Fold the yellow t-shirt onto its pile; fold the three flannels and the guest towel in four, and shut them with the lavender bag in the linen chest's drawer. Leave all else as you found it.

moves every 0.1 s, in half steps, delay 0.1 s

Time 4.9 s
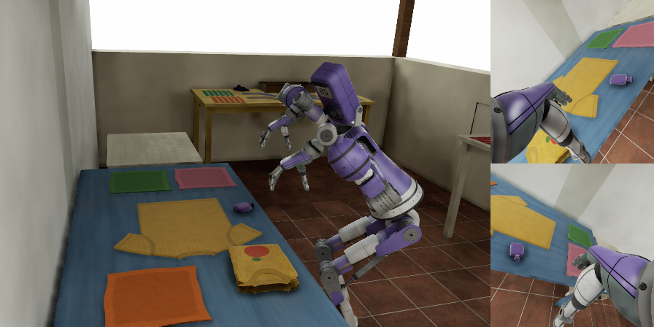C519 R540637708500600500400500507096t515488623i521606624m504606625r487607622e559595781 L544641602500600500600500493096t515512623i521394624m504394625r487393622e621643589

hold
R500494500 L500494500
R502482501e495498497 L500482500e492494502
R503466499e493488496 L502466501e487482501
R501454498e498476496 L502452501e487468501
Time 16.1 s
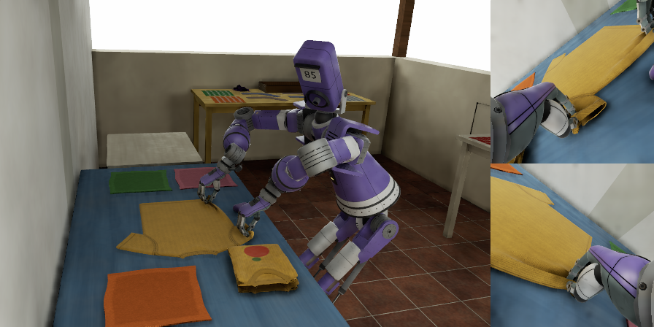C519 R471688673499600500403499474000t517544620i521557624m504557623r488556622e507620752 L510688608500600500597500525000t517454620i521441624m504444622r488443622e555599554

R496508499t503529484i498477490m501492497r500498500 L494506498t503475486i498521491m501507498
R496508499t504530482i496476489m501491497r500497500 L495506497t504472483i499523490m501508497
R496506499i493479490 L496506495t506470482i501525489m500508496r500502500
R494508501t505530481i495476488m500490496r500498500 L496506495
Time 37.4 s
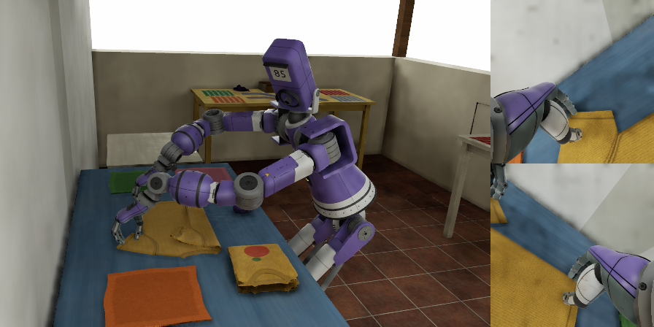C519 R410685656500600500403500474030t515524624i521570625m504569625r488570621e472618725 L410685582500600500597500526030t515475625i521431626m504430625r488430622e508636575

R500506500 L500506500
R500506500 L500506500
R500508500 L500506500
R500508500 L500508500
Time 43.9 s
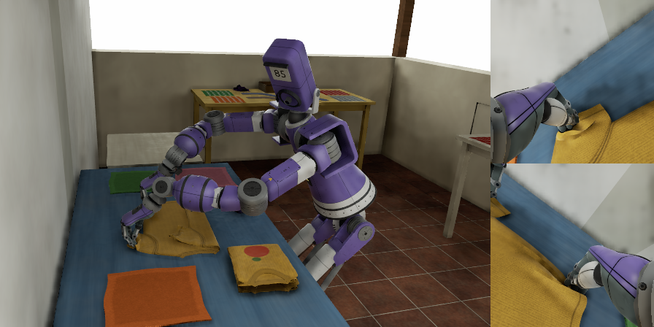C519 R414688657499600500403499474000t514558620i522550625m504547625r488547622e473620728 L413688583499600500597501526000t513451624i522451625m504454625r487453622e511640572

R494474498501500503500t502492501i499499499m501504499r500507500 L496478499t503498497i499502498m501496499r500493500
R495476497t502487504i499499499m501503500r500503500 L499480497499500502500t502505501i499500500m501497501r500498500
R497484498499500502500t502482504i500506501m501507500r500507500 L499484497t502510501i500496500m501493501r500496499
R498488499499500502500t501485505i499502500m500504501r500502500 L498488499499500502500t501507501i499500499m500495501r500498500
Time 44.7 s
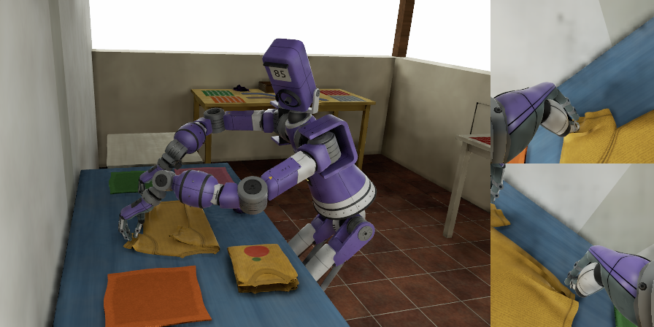C519 R413681657497600499403497474000t514553618i522551626m503551624r488557621e473617729 L413682583497600499597503525002t515462624i521445625m504444625r487444622e511638571

R502498501t499477504i502514503m499512502r500506500 L500496500t500507500i500493500m500493500r500493500
R504498501t498472504i502517503m498518503r500510500 L502496501t500511500i500490500m500489500r500490500
R504496501t500475503i501520502m501519501r500514500 L503496499t500516500i500485500m500484500r500487500
R503496502t500484501i500514500m501514500r500512500 Lt500514500i500487500m500487500r500488500
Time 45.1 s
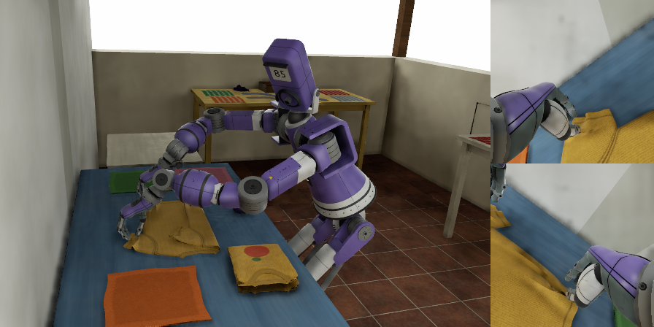C519 R413681657496600499403496474026t512526622i524564629m502568626r487568621e473617730 L413681583497600499597503525026t515473624i521433626m504432625r487433622e511637571

R506498502t501492501i499514499r500508500 L503500499r500491500
R506500502t501497501i498510499 L504500501499500502500
Ri499507498
Rt501500501i499501498
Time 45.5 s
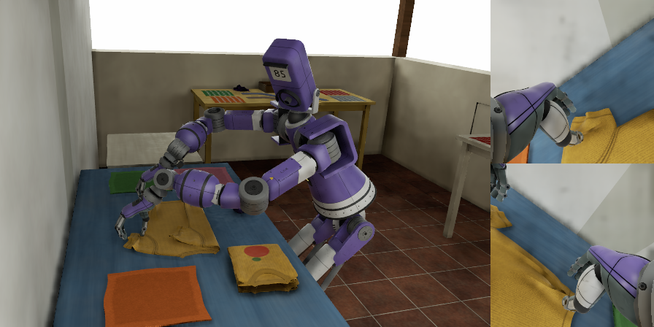C519 R414680657496600499403496474044t513517623i522577628m503576625r487576621e473616730 L414681583496600499597504525041t515481624i521425626m504425625r487424622e512638570

Ri499498498
Rt501501501i499498498m501500500
R502502501t501503501i499493499m501497500r500497500 L500502500t500496500i500503500m500503500r500503500
R506508502t501505501m501495500r500495500 L503506499t501494500m500501500r500504500
R511514502t501505500m500495500r500495500 L504512501t502479496i499511498m501505499
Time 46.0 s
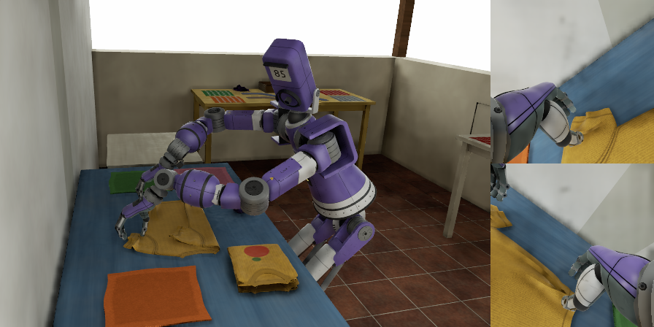C519 R415681657497600499403496475039t514519624i521572626m504574625r487574621e474617731 L414681583496600499597504525039t515480624i521426626m504426625r487426622e512638570

R511516502501500503500t501505499i500496499m500498499 L504516501t500496500i500503500m500502500
R511516502t501515497i500492498m500495499 L504516501t499504500i500499500
R511518502t500501500i500501500m500499500 L504516501503500499500t499510502
R511516502 L503514502
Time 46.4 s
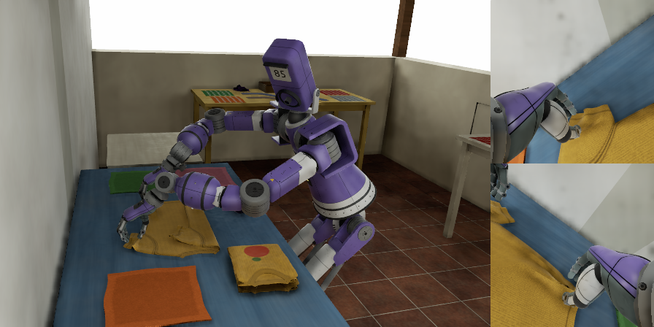C519 R416684658495600499403495475027t515527624i521566625m504570625r487570621e474618731 L414684583496600498597504525027t515472624i521431625m504429625r487428622e513640570

R506510502 L502510501
hold
hold
R500500500t500499500
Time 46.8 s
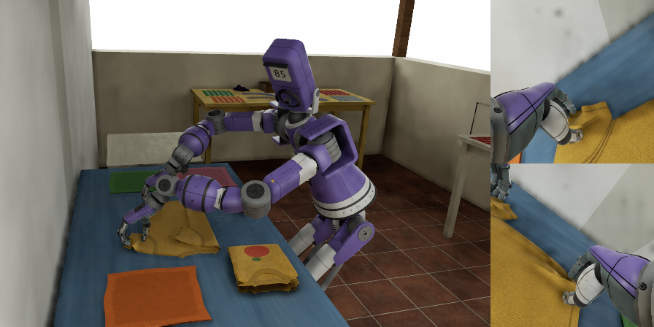C519 R418686658495600499403495475031t515524624i521570625m504570625r487570621e474619732 L415686583496600500597504526034t515478625i521429625m504429625r487428622e513641570

hold
R500502500 L500502500
R500506500 L500506500
R500508500 L500508500
R500508500 L500508500
R500508500 L500508500
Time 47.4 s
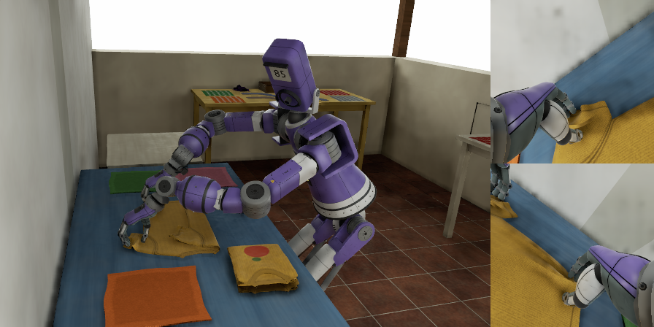C519 R418687658495600499403495475031t515524624i521570625m504570625r487570621e474620732 L415687583496600500597504525034t515478625i521429625m504429625r487428622e513641570

R500508500 L500508500
R500510500 L500508500
L500510500
R500510500
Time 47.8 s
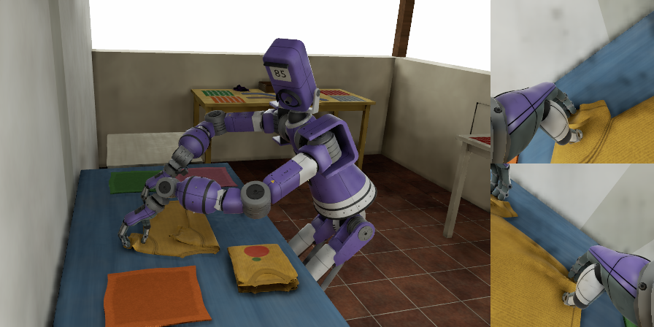C519 R418688658495600499403495475031t515524624i521570625m504570625r487570621e474620731 L415688583496600500597504525034t515477624i521429625m504429625r487428622e513641570

L498510499
hold
Rt501500501
Lt501500500
Rt501502501i500498500m500498500r500498500 Lt501498500i500502500m500502500r500502500
Rt501508498i500495499r500493500 Lt501493499m500501500r500506500
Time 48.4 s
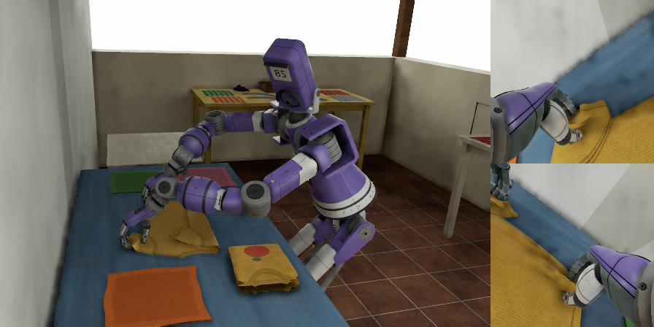C519 R418688658496600499403495475030t514524625i521570625m504570625r487570621e474620731 L415688583496600500597504525034t515478624i521429625m504429625r487428622e513641571

R500510500t502517496i500490498m500495499 Lt501485497i500507499m500503499r500505500
Rt502519494i500489497m500494498r500494500 Lt502477494i499511497m501505498r500504500
R498506499 Lt502479494i499511497m501506498r500502500
Rt501507498i500495499m500496499r500497500 Li500508498m500506499r500503500
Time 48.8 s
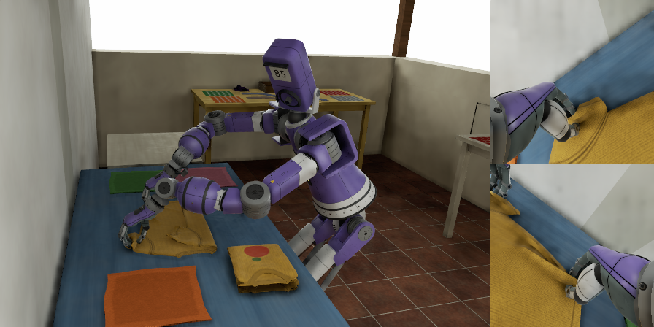C519 R418688658496600499403495475005t516541620i521559623m504563623r487562622e474621731 L415688583496600500597504525006t516458620i520439623m504434623r487434622e513642571

R500504500t500499501i500499500m500499500 L503506499t500496499i500503500r500503500
R500506500t499496502i500501501m500500501r500498500 Lt500502501i500501501m500501501r500503500
R500508500t499495502r500498500 L501508498t499504502i500500501r500503500
Rt499494502i500502501 Lt499506503i500499501m500500501r500503500
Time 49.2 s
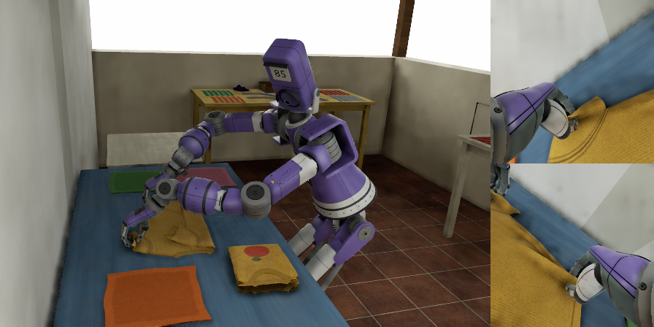C519 R418688658495600499403495475006t516539621i521559624m504562624r487560622e474621731 L415688583495600500597505525006t516459621i521440624m504437624r487439622e514642571

Rt499494502m500501501r500498500 L500510500t499506503r500503500
R500510500t499493502i500503501 Lt500505502i500498501
Rm500501501 L501512498m500499501
Rt499493502i500503501r500501500 Lt500506502i500497501r500499500
Rt499492503i500504501m500502501r500504500 L501510498t500509502i500496501m500498501r500496500
R502510501t499492503i500504501m500503501r500506500 Lt499511502i500495501m500497501r500494500
Rt499491503i500504501r500505500 Lt499511502m500497501
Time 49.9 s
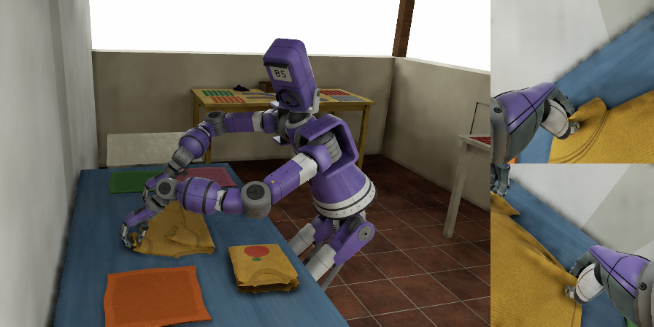C519 R418688658495600499403495475011t515537622i521562625m504563624r487562622e474621731 L415688583495600500597505525011t516464623i521438624m504437624r487437622e513642571

R501510503t500490503r500503500 Lt499511502i501496501m500497501
Rt500492502i500500501m500500501r500499500 Lt500507502i501499501m500500501r500501500
Rt500501500i500498499m500499500r500495500 Lt500498500i500501500m500501500r500505500
R502510501t501508498i500493498m500497499 Lt501489497i499506498m500503499
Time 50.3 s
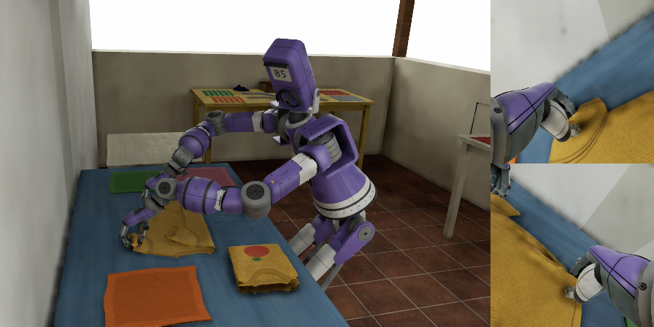C519 R418688658495600499403495475013t515536623i521563625m504564625r487563622e474621731 L415688583495600500597504525016t515467623i521436625m504436625r487436622e513642571

Rt501511497i500492498m500496499r500496500 Lt502482494i499510497m500505498r500504500
Rt501511496i500493498m500496499 L501510498
Rt501512495i500492497m500496498 Lt501489496i500507498m500504499
Rt501513495m500496499r500499500 Lr500501500
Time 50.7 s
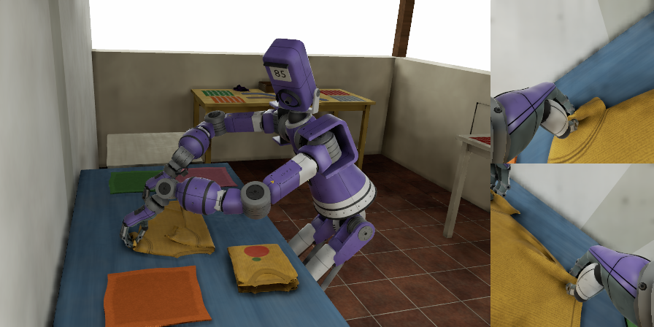C519 R418688658495600499403495475002t516542621i521559624m504560624r487559622e474621731 L415688583495600500597504525001t516457621i521441624m504441623r487440622e513642571

Ri499492497 L501510498t501489496i500508498m500503500r500502500
R500508500r500499500
Rt501513495m500496499r500498500 Lt501488495i500509497m500503499r500502500
R499510502i500491498 Lm500504499r500502500
Li500510497
Rt501514494i500490497m500496499
Rm500495499r500499500 Lt501487495
R500510500i500490496 Li499510497r500501500
Rr500499500 Lm500504499
Rt501515494r500499500
Lt501486494r500501500
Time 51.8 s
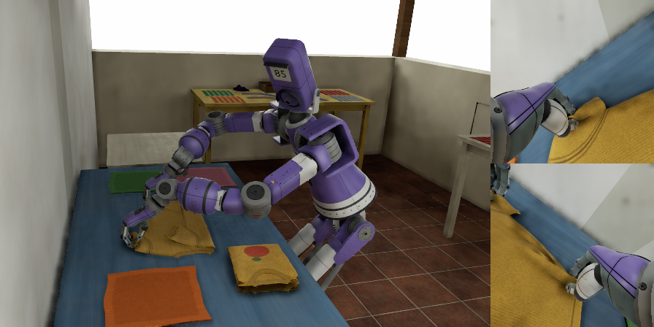C519 R418688658495600499403495475001t516542622i522558624m504559624r487556622e474621731 L415688583495600500597505525000t516457622i521441624m504443624r487445622e514642571

R500508500 Li499511496
Ri499489496
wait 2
R499504502m501495498 L503498499
R499500502500500500500 L507486500498498499500
R500498500499500502500r500499500 L509472501
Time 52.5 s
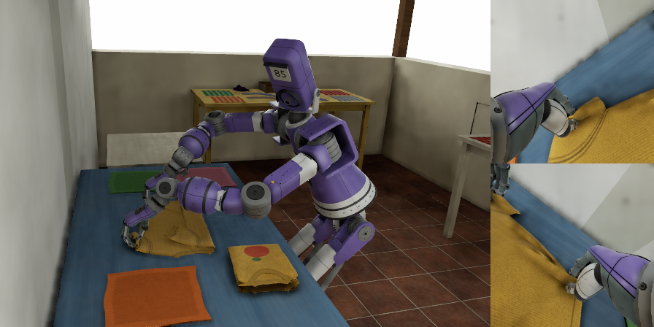C519 R418688658495600499403495474001t516542622i521559624m504558624r487556622e474621731 L415687583496600499596504526000t516457622i520441624m504443624r487445622e514642570

R502494501 L512462503497500501500t502485494m501504498
R500492500498500503500 L517458507498500503500
R500490500 L523462506498500503500
R500492500499500502500 L528468509497500505500i500512496r500501500
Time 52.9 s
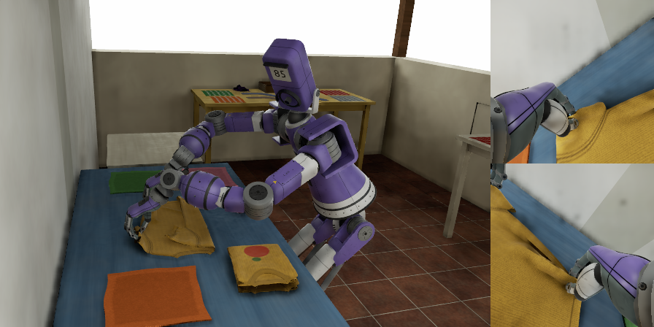C519 R418687658493600498404493475001t516543622i521559625m504558624r487555622e475620732 L419679584494600498596507526000t516456622i520441625m504443624r487445622e516640566

R500492500501500503500t501515493 L531470508498500506500
R503492499501500503500 L536474512499500509500
R504490501499500502500 L541476510498500511500
R504492501499500502500 L546480511497500512500m500505498
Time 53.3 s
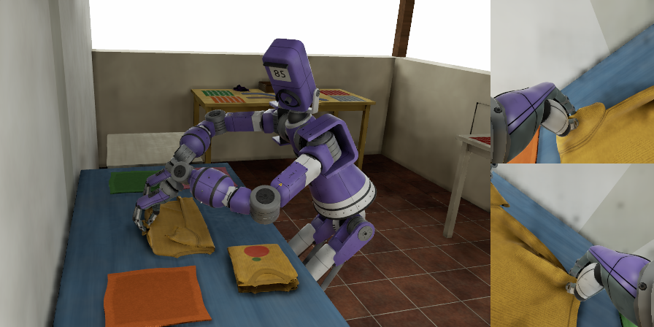C519 R418685658491600498404491474001t516543622i521559625m504558624r487555622e475620733 L426673586487599496596514526000t516456622i521441625m504443624r487446622e522642560

R505494503499500502500 L547482512496500514500e540506469
R506496502499500502500 L546490514496500514500
R506496502499500504500 L546496514497502512500
R506498502499500504500 L546506514497502512500
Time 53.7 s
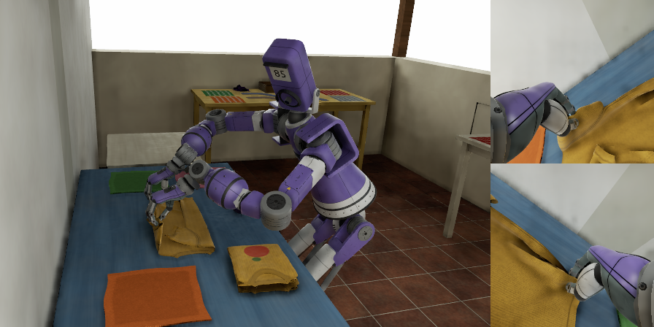C519 R419683658489599497404489475001t516543622i521559625m504558624r487555622e476620735 L436670589477597493594524525000t516456622i521441625m504443624r487446622e531644555

R508500503498500506500 L547514512497500512500
R508502503498500506500 L547520512496500514500
R511502502498500506500 L544524513496500514500
R509502501498500506500 L540526512497500512500
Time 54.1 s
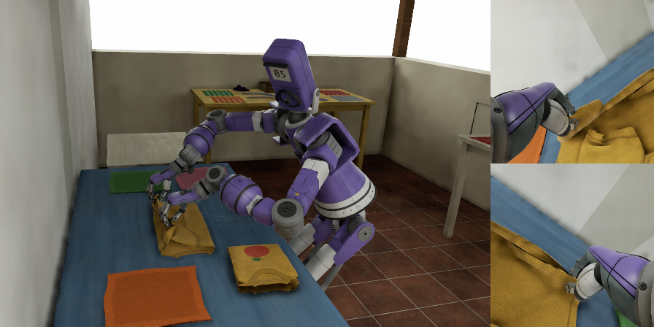C519 R421684659486599496404485475001t516543622i521559625m504558624r487555622e476620736 L444673591468594491591533524000t516456622i521441625m504443624r487446622e538647552

R508502503497500508500 L538528511498500511500e536514493
R506504502498500506500 L532528509499500509500
R506506502498500506500 L526528508497500508500
R504506501t501515494 L520526506498500506500
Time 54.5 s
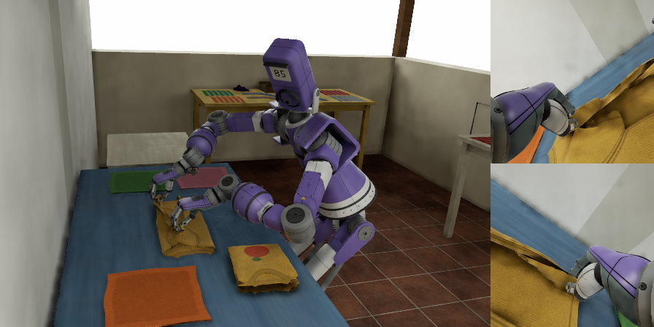C519 R422684659481598495405480475001t516543622i521559625m504558624r487555622e477622738 L451678593461591489588541524000t516456622i521441625m504443624r487446622e545651551

R503504502 L515520503
R502502501499500502500 L507512500499500502500
Ri499488496m500495498
Rt501515493
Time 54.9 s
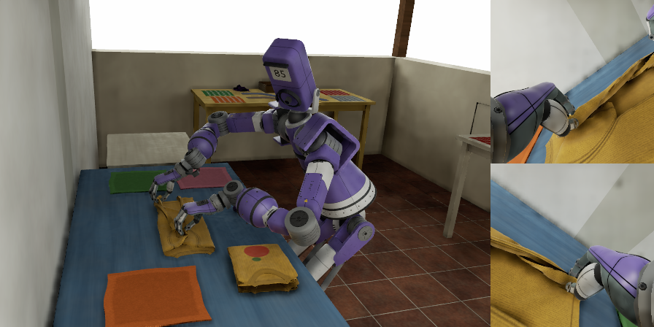C519 R423685659479598494406478475001t516543622i521559625m504558624r487555622e478623738 L454682593458590488587543523000t516456622i521440625m504443624r487446622e549653551

Rr500499500
Rt501516493
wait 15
R500500500501500498500t501511496i499490497m500496499r500502500 Lt500490496i500510497m500503499r500499500
Rt500499500i500497499m500501500r500506500 L502500501501500498500t499503500i500502499m500497500r500494500
R500500500502500497500t499491502i500501500m500503501r500507500 Lt499510502i500499500m500496501r500493500
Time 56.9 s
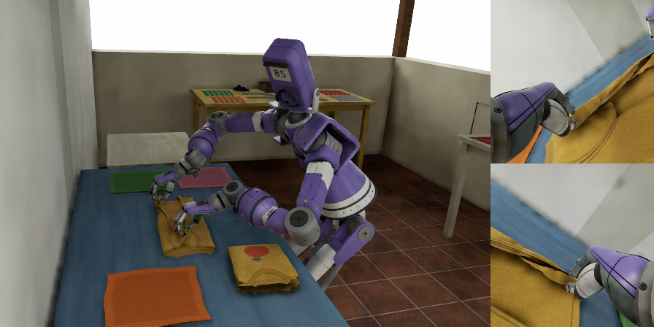C519 R423685659479598494406479475001t516542623i521559625m504558625r487556622e478623738 L454682594459590488587543523000t516457622i521441625m504443624r487444622e549653551

R502500501503500495500t499486501i500506500m500506500r500509500 L502500501502500497500t499516502i500493500m500491501r500490500
R503500499503500492500t499490502i500504501m500503501r500503500 L504500501503500495500t499512502i500496501m500496501r500496500
R503500499501500491500t500492500i500506500m500505500r500505500 L504498501502500494500t499510501i500493500m500493500r500493500
R504500501502500489500t500497500i500503500m500502500 L506498502503500492500t500503500i500498500m500498500r500497500
